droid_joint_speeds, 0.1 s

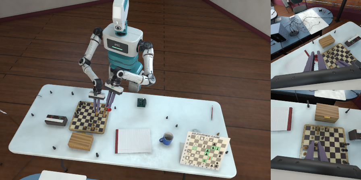R joints 59 5 -66 73 -146 78 45, 607 24 865, 46 11 -88, 24 -97 1, 14. L joints 70 27 -42 90 -136 97 34, 653 189 1098, 59 -5 -80, -8 -100 0, 13. Torso joints 396. Base. Camera 1254 632 2173, -59 -23 -77, -41 91 4

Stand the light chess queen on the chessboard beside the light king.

[-0.07, -0.31, -0.13, -0.67, -0.05, -0.48, -0.18, 1.00, 0.00, 0.01, 0.00, 0.01, 0.00, 0.00, 0.00, 1.00, 0.000, 0.000, 0.000, 0.00]
